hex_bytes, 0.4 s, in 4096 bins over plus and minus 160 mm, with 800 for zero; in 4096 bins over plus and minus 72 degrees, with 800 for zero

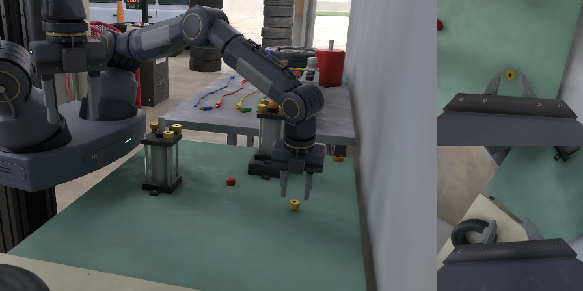R -244 198 723, 0 100 0, 84 0 54, 60. L 187 425 913, 5 98 17, 97 0 -25, 41. Base. Camera 473, 1 33 95, 100 -3 0

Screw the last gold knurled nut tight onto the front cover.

8008008008008008007567F1800863800800800A06800800800
